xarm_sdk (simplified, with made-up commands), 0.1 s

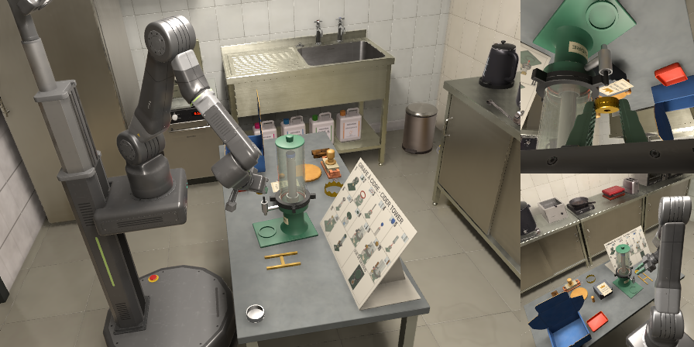R 424 -186 205, 39 59 -71, -84 55 0, 28. Base. Camera 345 -1319 952, 7 85 -52, 99 -13 -8
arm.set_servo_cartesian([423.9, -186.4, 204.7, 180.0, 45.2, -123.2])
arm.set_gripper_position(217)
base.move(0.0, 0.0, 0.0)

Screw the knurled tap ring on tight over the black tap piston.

arm.set_servo_cartesian([434.2, -169.9, 191.1, 179.9, 45.2, -121.2])
arm.set_gripper_position(0)
